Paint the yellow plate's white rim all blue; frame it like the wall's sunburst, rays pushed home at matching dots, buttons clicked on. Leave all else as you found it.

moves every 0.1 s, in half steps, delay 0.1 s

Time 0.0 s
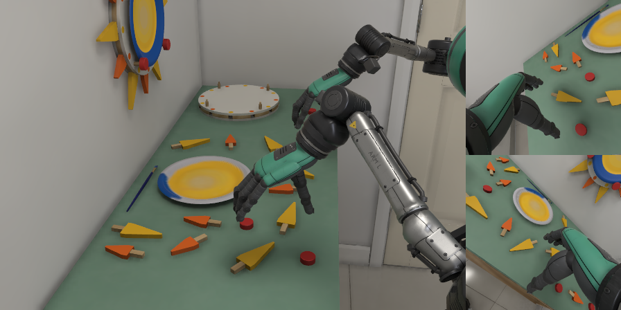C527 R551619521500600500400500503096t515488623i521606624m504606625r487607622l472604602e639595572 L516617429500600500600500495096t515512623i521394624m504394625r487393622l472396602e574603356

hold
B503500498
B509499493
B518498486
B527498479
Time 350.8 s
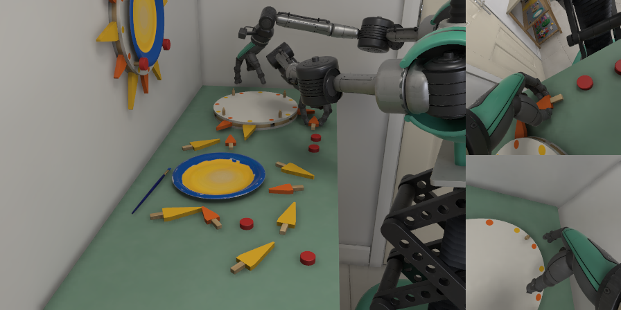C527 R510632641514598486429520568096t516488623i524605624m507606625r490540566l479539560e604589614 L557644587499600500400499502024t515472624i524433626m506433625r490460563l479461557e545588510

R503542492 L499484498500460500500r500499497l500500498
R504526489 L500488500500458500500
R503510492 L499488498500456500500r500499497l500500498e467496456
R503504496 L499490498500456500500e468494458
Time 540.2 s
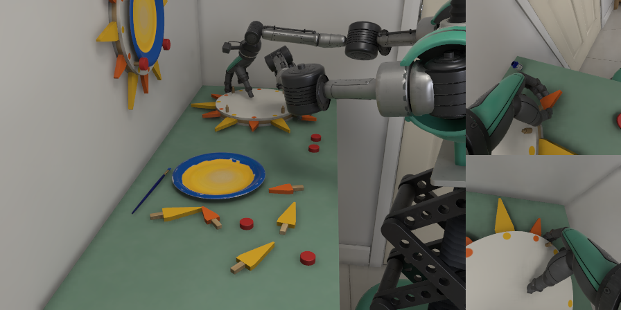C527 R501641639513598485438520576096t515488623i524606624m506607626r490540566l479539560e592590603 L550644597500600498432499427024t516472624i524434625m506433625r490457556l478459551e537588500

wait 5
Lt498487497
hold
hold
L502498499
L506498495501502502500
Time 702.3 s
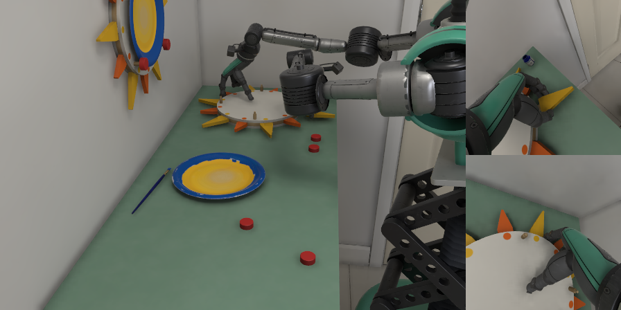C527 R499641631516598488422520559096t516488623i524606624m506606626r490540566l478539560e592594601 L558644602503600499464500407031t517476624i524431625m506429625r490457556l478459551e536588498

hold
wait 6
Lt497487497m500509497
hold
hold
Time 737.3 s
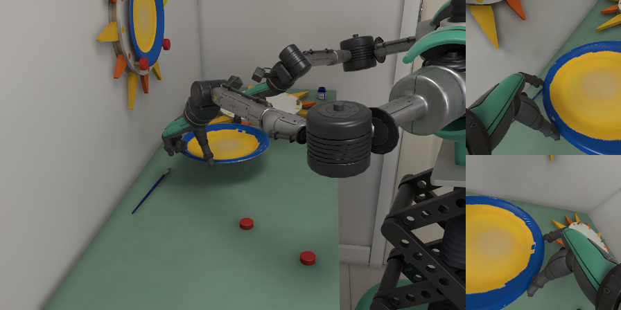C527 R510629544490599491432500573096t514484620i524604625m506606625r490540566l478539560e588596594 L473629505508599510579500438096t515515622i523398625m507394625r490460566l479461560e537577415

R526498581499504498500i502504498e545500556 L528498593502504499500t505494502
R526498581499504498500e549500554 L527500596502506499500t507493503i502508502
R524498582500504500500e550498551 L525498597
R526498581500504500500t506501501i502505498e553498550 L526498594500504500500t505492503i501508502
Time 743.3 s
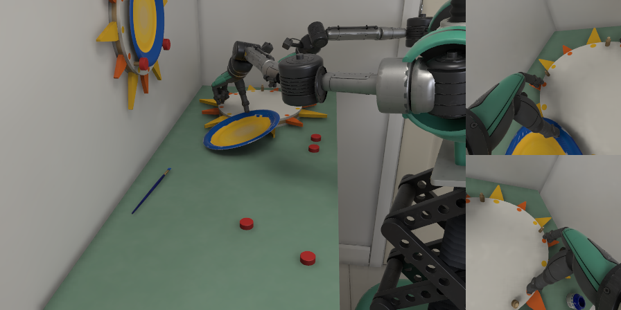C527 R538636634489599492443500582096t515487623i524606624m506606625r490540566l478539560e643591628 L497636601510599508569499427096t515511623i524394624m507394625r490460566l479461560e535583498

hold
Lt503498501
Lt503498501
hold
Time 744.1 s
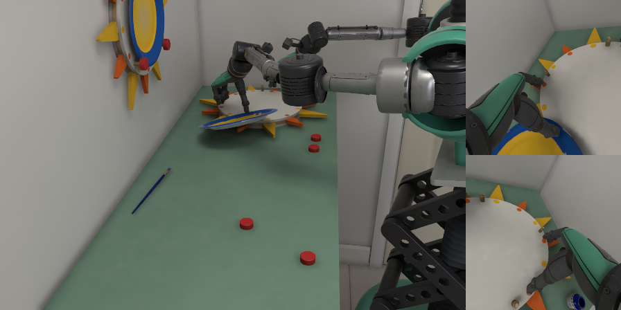C527 R538636634489599492443500582096t515487623i524606624m506606625r490540566l478539560e643591628 L497636601510599508569499427096t516509623i524394624m507394625r490460566l479461560e535583498

hold
hold
hold
R500490500 L501498502
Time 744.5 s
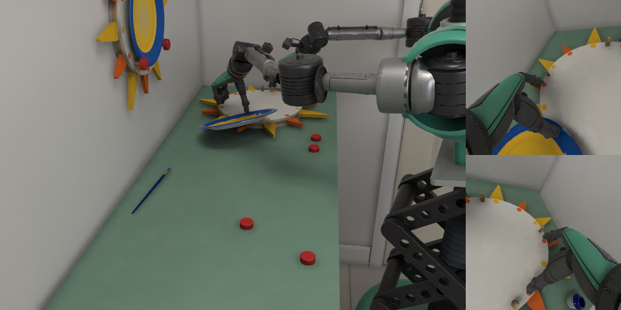C527 R538636634489599492443500582096t515487623i524606624m506606625r490540566l478539560e643591628 L497636602510599508569499427096t516509623i524394624m507394625r490460566l479461560e535583498

R500482500 L501494502
R500476500 L501492502
R500478500e499486503 L500490500
R500476500 L500490500
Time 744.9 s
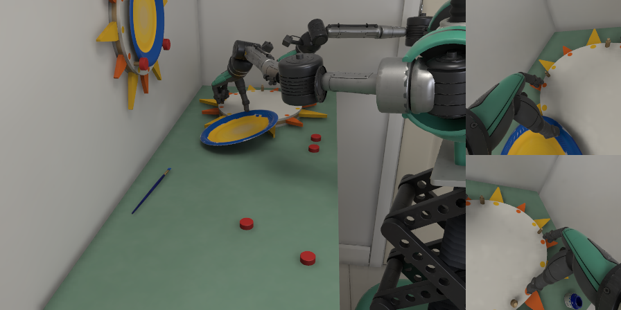C527 R538634634490599492443500582096t515487623i524606624m506606625r490540566l478539560e643590628 L497635602510599508569499427096t516509623i524394624m507394625r490460566l479461560e535582498

R500476500 L500490500
R500478500 L500492500
R500480500 L500490500t498502501
R500486500 L501486497t498503500
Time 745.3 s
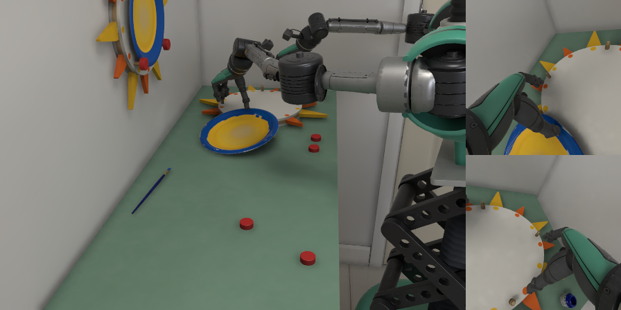C527 R538629634489599492443500582096t515487623i524606624m506606625r490540566l478539560e643588628 L497634602509599509569500427096t518509623i524394624m507394625r490460566l479461560e534582498

L500484496t498503500
L498480492
L497476490
L497474490
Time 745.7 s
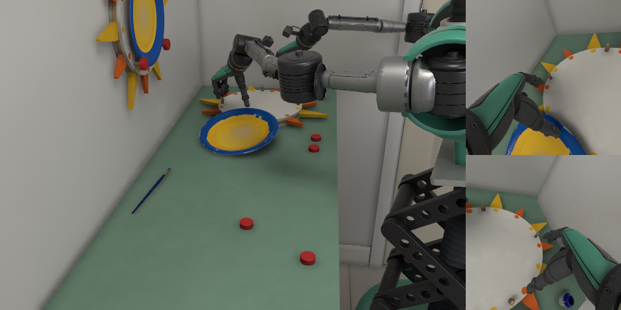C527 R538627634489599492443500582096t515487623i524606624m506606625r490540566l478539560e643588628 L497631601509599509569500427096t516512623i524394624m507394625r490460566l479461560e534580497

L500476491
L501486493
L500494496
hold
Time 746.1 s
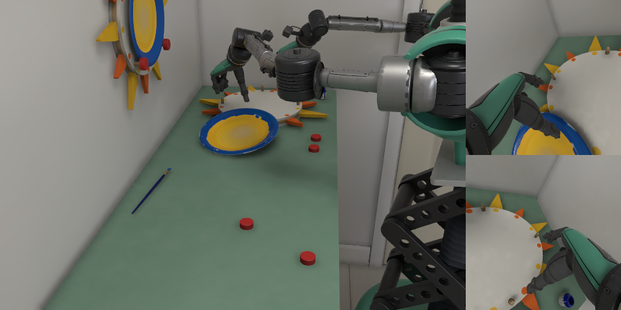C527 R538627634489599492443500582096t515487623i524606624m506606625r490540566l478539560e643587628 L497626599509599509569500428096t515512623i524394624m507394625r490460566l479461560e532579495

hold
hold
hold
hold
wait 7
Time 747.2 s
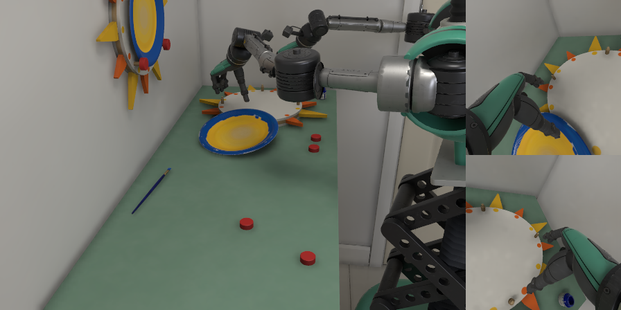C527 R538627634489599492443500582096t515487623i524606624m506606625r490540566l478539560e643588628 L496626599509599509569500427096t515512623i524394624m507394625r490460566l479461560e532579495

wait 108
L499502476498498501500t500494501i500506501m500503500e486492471
L499504447497494504500m500505500
L496506415495492504500i500505501m500505500
L496510402494490505500t500496501i500502500m500502500
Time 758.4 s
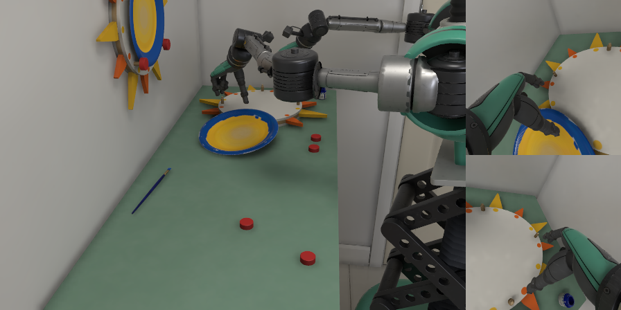C527 R538628634489599492443501582096t515487623i524606624m506606625r490540566l478539560e643588628 L496627595508599508570500429095t516508624i524399625m507396625r490460566l479461560e529578489

L496512391492488506500t499499500m500503500
L496512393492488506500e478490406
L497514399492490506500e486488413
L497516412491492504500t500501500i500499500
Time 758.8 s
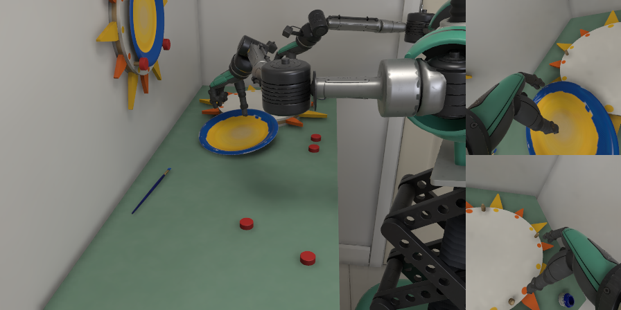C527 R538627634489599492443500582096t515487623i524606624m506606625r490540566l478539560e643588628 L495629574503600504575501434089t515505624i524401625m507400625r490460566l479461560e523577470

L499524438493494504500
L498536465
L499542485
R500500500 L500542496
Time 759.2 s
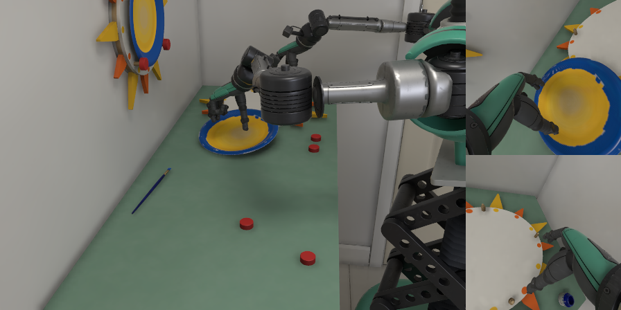C527 R538627634489599492443500582096t515487623i524606624m506606625r490540566l478539560e643588628 L495634561500600501578501438090t515506624i524400625m507401625r490460566l479461560e522577460

L500538500
L501532502
L502526499
L500518500
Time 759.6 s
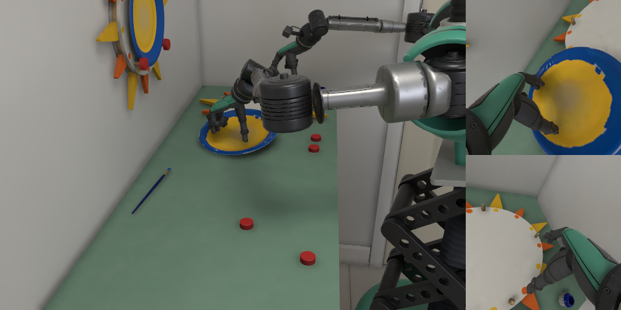C527 R538627634489599492443500582096t515487623i524606624m506606625r490540566l478539560e643588628 L495642560500600500578500438090t515506624i524400625m507401625r490460566l479461560e523581460

L500510500
hold
hold
L501504497i500501500
L500504491t501499500
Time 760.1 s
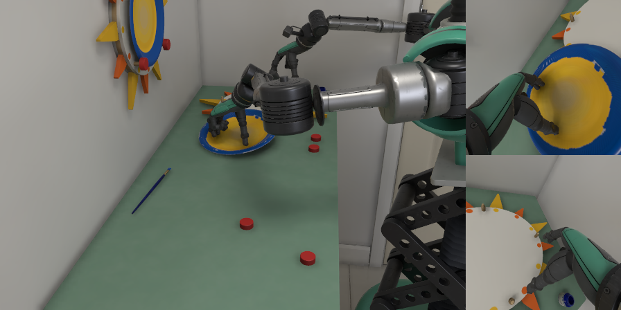C527 R538627634489599492443500582096t515487623i524606624m506606625r490540566l478539560e643588628 L495644560500600500578500438091t515506624i523400625m507401625r490460566l479461560e523582460

L499504485
L499504480
L498504479
L498504479i500502501
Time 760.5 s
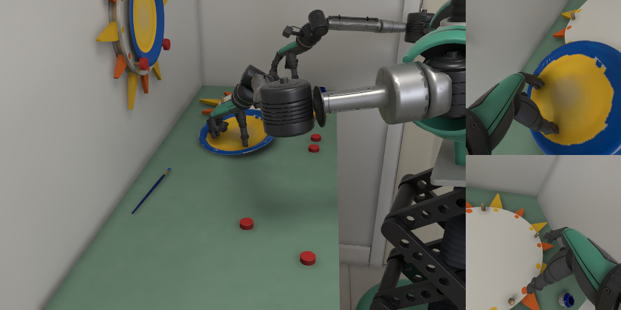C527 R538627634489599492443500582096t515487623i524606624m506606625r490540566l478539560e643588628 L494644558500600501578500438090t516505624i524400625m507401625r490460566l479461560e523582458

L498504479
L499504480t499500500
L498506479
L498506479t498501500i501501500
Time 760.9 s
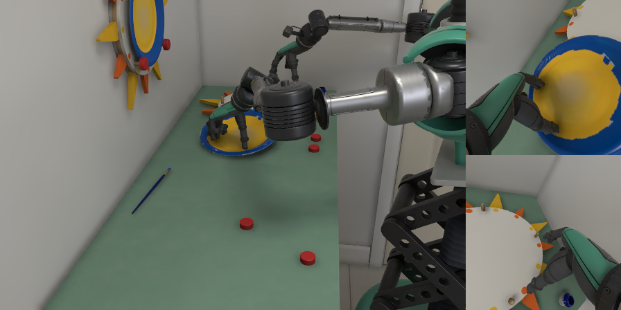C527 R539627634489599492443500582096t515487623i524606624m506606625r490540566l478539560e643588628 L494644554500600501578501438088t516505624i524401626m507401625r490460566l479461560e523582454

L497506475m499498500
L497506470i500499500
L497508466t498501500m499498501
L498508463m499498501
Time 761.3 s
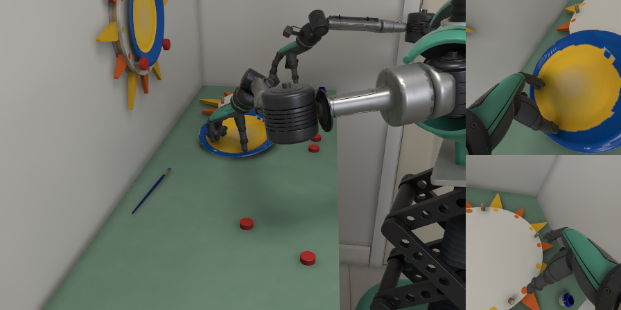C527 R539627634489599492443500582096t515487623i524606624m506606625r490540566l478539560e643588628 L494644550500600501578500438089t515505625i524402626m507401625r490460566l479461560e523582450

L499508461t499502500
L499508461
L498506459t500496500i500502500m499503500
L496506460t500494501i500503501m500504501r500500498l500500498
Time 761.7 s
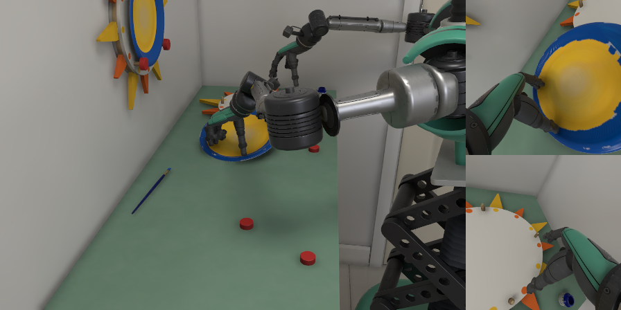C527 R539627634489599492443500582096t515487623i524606624m506606625r490540566l478539560e643588628 L493644544500600501578501437090t515504625i524401626m507399625r490460566l479461560e524582443

L496506460
L496506460t498495500i500502500m500504500r500500497l500500497
L498506459t498496500i500502500m499503500
L498506459t499497500i500502500m499503500r500500497l501499498
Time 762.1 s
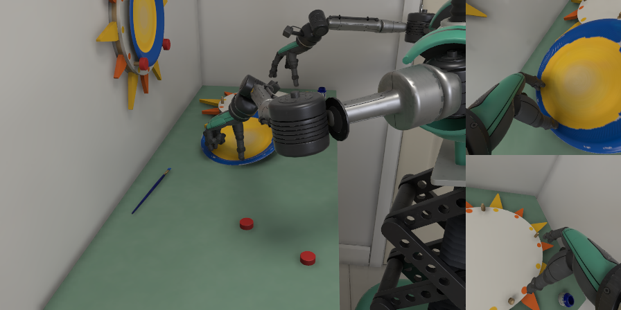C527 R539627634489599492443500582096t515487623i524606624m506606625r490540566l478539560e643588628 L493643537500600501578501438078t517497626i524404627m507403626r490460564l478461558e526581437

L499506461t499498500i500503500m499502500r500500497l501499498
L496506460t499500500i500502500l501499498
L496506460t498504500i500499500m500499500r500500497l500500498
L496506460t498504499i500499499m500501500r500499498l500500498
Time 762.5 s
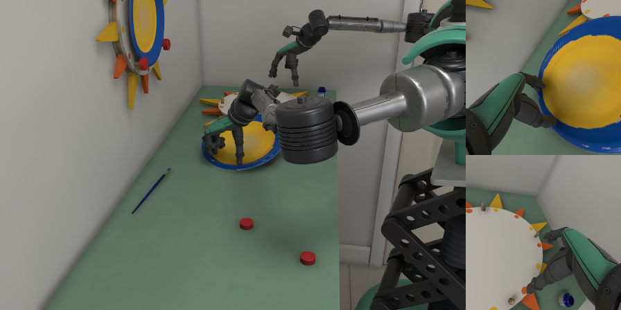C527 R539627634489599492443500582096t515487623i524606624m506606625r490540566l478539560e643588628 L492644529500600501578500437070t517492626i524407626m506406625r490460561l479460555e528581430

L499506461t498506498i500499499m500499500
L499506461t498507498r500499500
L498506465i500498500r500500502l500500501
L498504477t499507499m499498500l500500502
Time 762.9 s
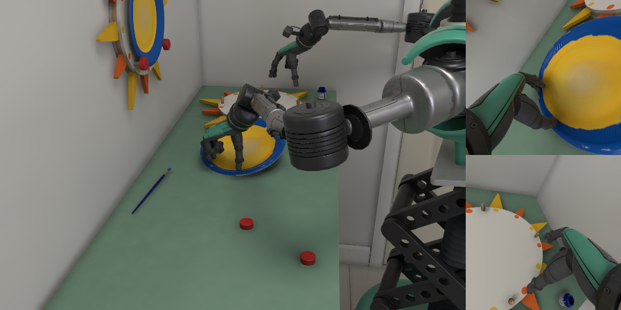C527 R538627634489599492443500582096t515487623i524606624m506606625r490540566l478539560e643588628 L492644522500600501578501437072t516493625i524406626m507406625r490459559l479460553e531581424

Lr500500503l500501503
Lt499509500i500497500m500495501
Lt499509500r500500502l501501502
Lr500500502
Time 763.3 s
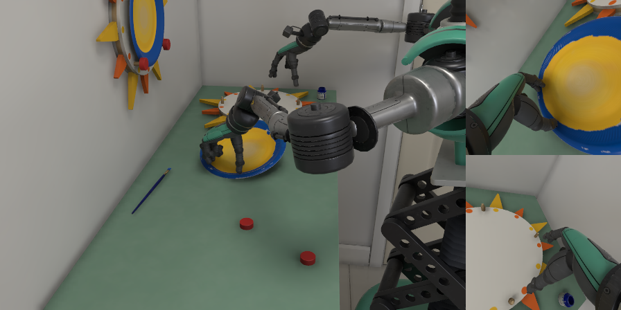C527 R539627634489599492443500582096t515487623i524606624m506606625r490540566l478539560e643588628 L492644520500600501578500437076t516496625i524404626m506407625r490459562l478461556e532581422

L497506490l500500501
L493506481m499495500l500500501
L489506472
L489506468
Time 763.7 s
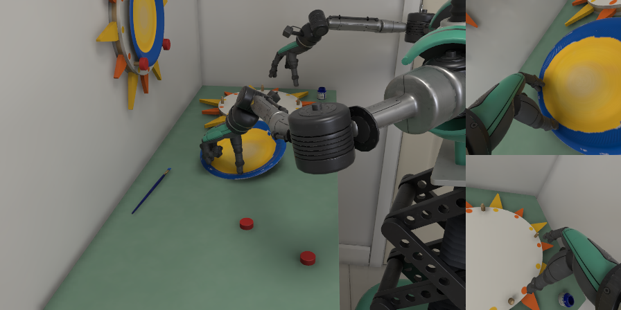C527 R539627634489599492443500582096t515487623i524606624m506606625r490540566l478539560e643588628 L491643519500600501578500437080t517499626i524401626m507406626r490459564l479461557e533580421

L489504468498498501500
L488504470
L488504470r500500501
L488504470
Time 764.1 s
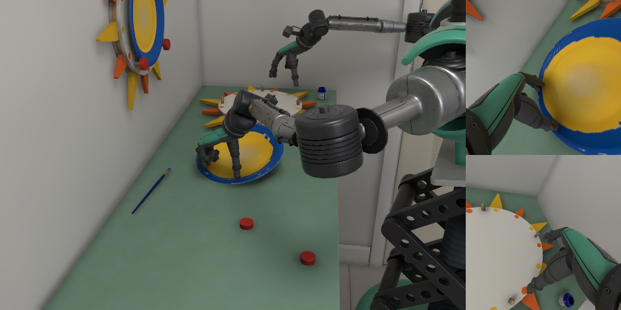C527 R539627634489599492443500582096t515487623i524606624m506606625r490540566l478539560e643588628 L489643513500600500579500438082t517500626i524401626m507405626r490459564l479461558e535580417

L490502476
L493500486
L497496495
L499494498
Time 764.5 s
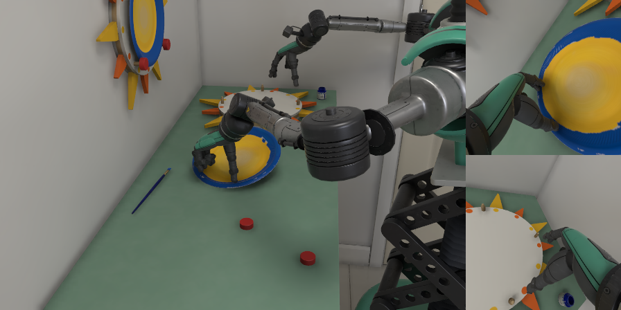C527 R538627634489599492443500582096t515487623i524606624m506606625r490540566l478539560e643588628 L487643509500600500579500438084t516502625i524401626m506404626r490459565l479461558e537580415

L500492500
L500490500
L500490500t499500500
L500492500t499499500i500501500r500500499
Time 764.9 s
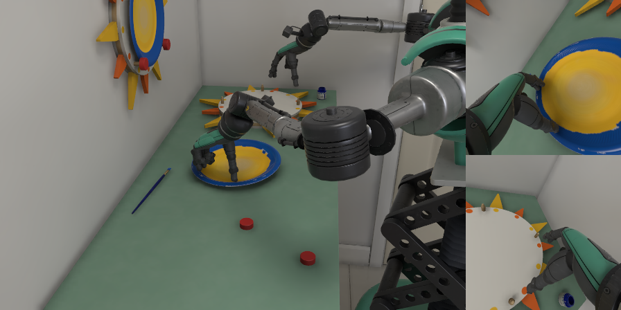C527 R538627634489599492443500582096t515487623i524606624m506606625r490540566l478539560e643588628 L487642509500600500579500438087t516504625i524401626m506402626r490459565l479461558e537579415

L499490498t499500500i500501500
L499482494t500504500i500497500m500497500r500501500l500500501
L498474492t500508499i500493499m500493500r500500502
L497470490t500508498i500493499m500492500l500500502
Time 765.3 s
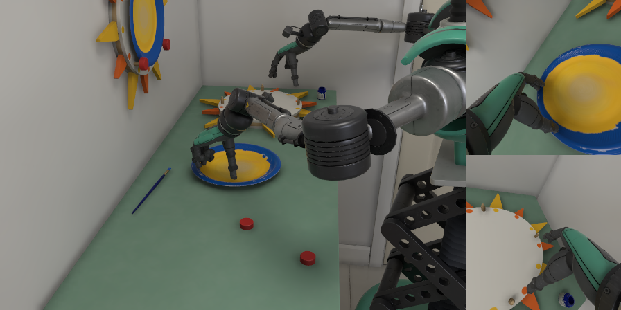C527 R538627634489599492443500582096t515487623i524606624m506606625r490540566l478539560e643588628 L487640508500600500579500438088t515504625i524401626m506401626r490459564l479461558e537579414

L496476491r500500502
L497486495
hold
hold
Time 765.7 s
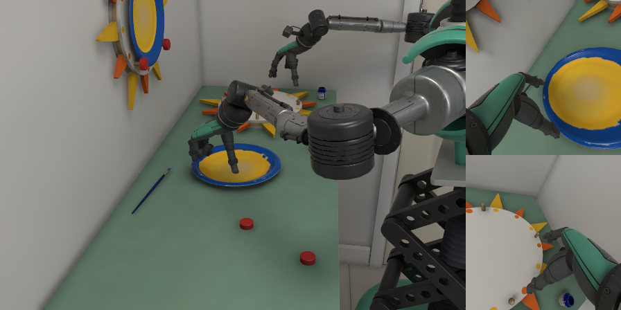C527 R538627634489599492443500582096t515487623i524606624m506606625r490540566l478539560e643588628 L486635507500600500579500438096t515512623i524396625m506393626r491460566l478461560e538577413

hold
R494502474 L480498483506498495500
R487504446500498500500 L462496467513496489500
R480506414500494500500 L454494460516496488500
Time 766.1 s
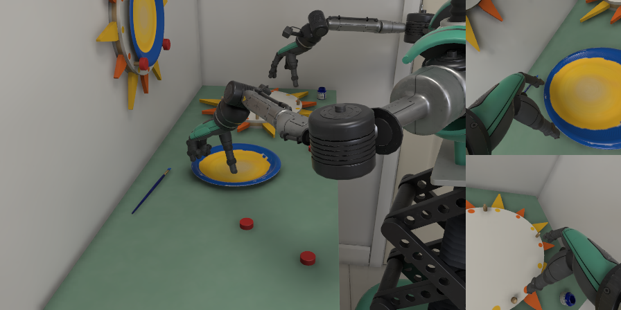C527 R538628631489599492443500582096t515487623i524606624m506606625r490540566l478539560e642588628 L484635505502600502579500439096t515512623i524396625m506393626r491460566l479461560e539577412

R477506398500494500500 L462496467513496491500
R475508385500494500500 L477496480508498494500
R474510384500494500500e438518483
R474510384500492500500e435516481
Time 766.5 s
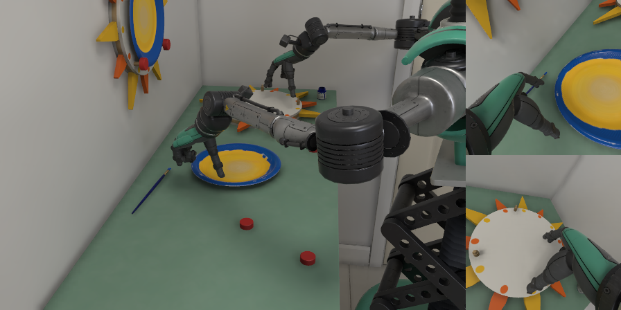C527 R533629611490599492440500580096t515487623i524606624m506606625r490540566l478539560e634592626 L478634500508599510580500440096t515512623i524396625m506393626r491460566l479461560e541577410

R474508384500492500500e432516475
R473508382500492500500e427520469
R473508382500492500500e425520461 Le500492500
R473510382500494500500e424520455
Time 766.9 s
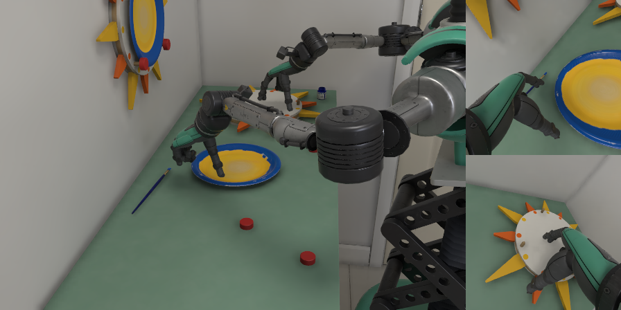C527 R528631587490599492435500576096t515487623i524606624m506606625r490540566l478539560e621595622 L478634500508599510580500440096t515512623i524396625m506393626r491460566l479461560e541577410

R472508384500494500500e423516448
R474510384500492500500e425516443
R475510385500492500500e428514439 L500500500
R478506395498494501500e438510441
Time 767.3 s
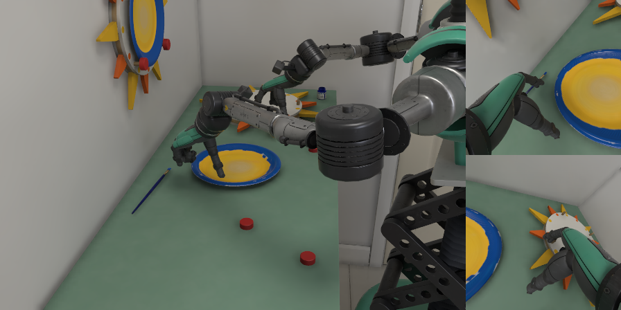C527 R523633564491599491432500573096t515487623i524606624m506606625r490540566l478539560e605599612 L478634500508599510580500440096t515512623i524396625m506393626r491460566l479461560e541577410

R480506414500496500500e449506447
R486504440500496500500
R493502463
R498500483
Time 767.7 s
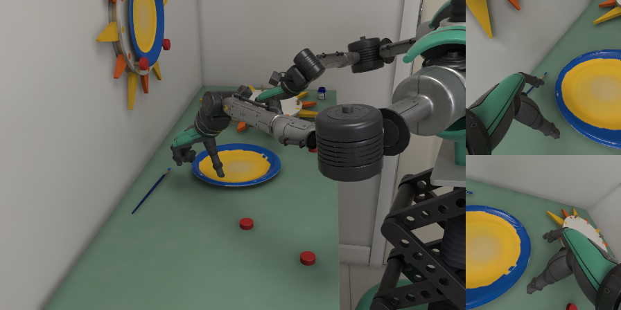C527 R519634548491599491430500571096t515487623i524606624m506606625r490540566l478539560e595600601 L478634500508599510580500440096t515512623i524396625m506393626r491460566l479461560e541576410

hold
R500500500
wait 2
R501518502 L502518504
R501534502 L504538505
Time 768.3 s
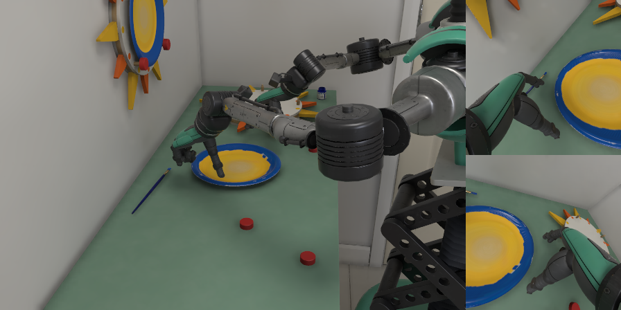C527 R519634547491599491430500571096t515487623i524606624m506606625r490540566l478539560e594600599 L478634500508599510580500440096t515512623i524396625m506393626r491460566l479461560e541577410

R501546502 L504550505
R497544499 L504546503
R499538498 L501538502
R499528498 L503528501
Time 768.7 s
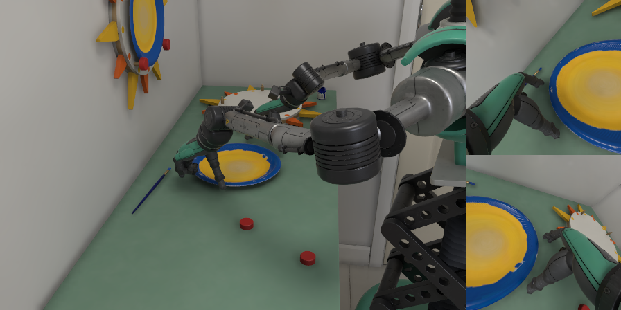C527 R519643547491599491430500571096t515487623i524606624m506606625r490540566l478539560e595604599 L479644501508599510580499440096t515512623i524396625m506393626r491460566l479461560e540579411

R499516498 L503514501
L503506501
hold
L500504500m501501500
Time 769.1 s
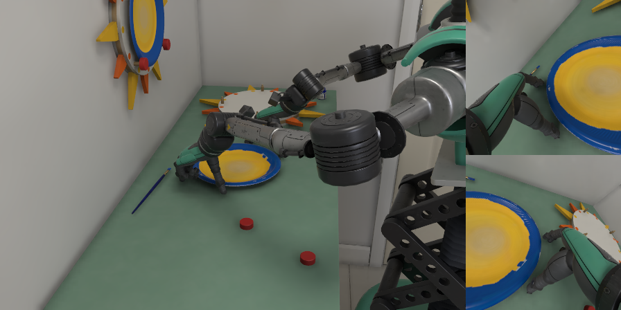C527 R518646547491599491430500571096t515487623i524606624m506607625r490540566l478539560e596605598 L479646501507599511580500440096t515512623i524396625m506393625r491460566l479461560e540579411

hold
R497500499m500499501 L504502503
R495496494 L505498506
R491496491 L509496509m501501500
R490496489e490492494 L508498512
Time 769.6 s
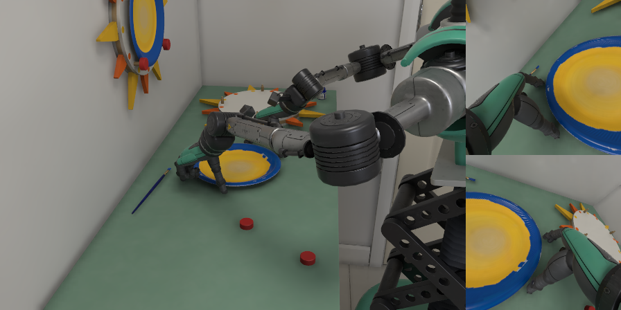C527 R518646546491599491430500571096t515487623i524606624m506606626r490540566l478539560e595605598 L479646502508599510580500440096t515512623i524396625m506393625r491460566l479461560e540580411

R491498491 L508498512m500501500
R493498490 L509498509
R494498492 L508496507
R497494495i500499500 L504494505500500500500i501498499
